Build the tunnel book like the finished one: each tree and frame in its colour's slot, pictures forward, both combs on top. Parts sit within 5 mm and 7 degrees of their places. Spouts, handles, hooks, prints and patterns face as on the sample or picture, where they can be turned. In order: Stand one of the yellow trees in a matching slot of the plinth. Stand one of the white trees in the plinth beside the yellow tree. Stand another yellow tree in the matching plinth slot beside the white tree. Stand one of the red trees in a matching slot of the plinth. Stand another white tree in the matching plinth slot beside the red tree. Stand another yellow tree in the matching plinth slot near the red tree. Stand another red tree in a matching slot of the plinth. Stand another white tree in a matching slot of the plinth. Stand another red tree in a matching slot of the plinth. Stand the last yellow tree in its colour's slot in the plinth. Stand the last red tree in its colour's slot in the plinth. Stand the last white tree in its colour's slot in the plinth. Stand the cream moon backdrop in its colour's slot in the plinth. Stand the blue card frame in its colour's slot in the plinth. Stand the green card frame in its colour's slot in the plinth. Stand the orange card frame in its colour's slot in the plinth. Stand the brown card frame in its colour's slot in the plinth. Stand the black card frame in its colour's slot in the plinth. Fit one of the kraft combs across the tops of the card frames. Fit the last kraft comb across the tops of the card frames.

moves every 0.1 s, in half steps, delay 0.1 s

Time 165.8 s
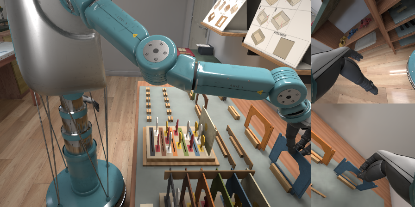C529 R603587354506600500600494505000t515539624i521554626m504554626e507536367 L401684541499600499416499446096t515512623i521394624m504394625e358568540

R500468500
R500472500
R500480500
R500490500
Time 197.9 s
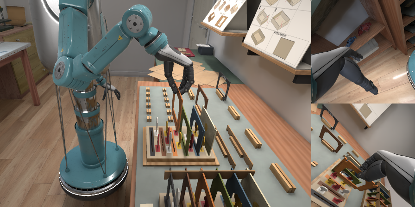C529 R524563387509599494599491507000t515540624i521555625m504555626e441560401 L428684592499600500403499478096t515512623i521394624m504394625e387568605

R501552502
R501560502
R500560503
R500544503
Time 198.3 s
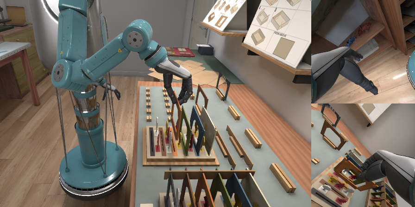C529 R524573387509599494599492507000t515540624i521555625m504555626e438564405 L428684592499600500403499478096t515512623i521394624m504394625e387568605

R501526502
R500512500
hold
R500500500
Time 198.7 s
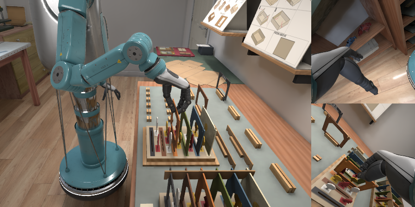C529 R524580388509599494599492507000t515540624i521555625m504555626e436566407 L428684592499600500403499478096t515512623i521394624m504394625e387568605

hold
hold
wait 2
R500498500
hold
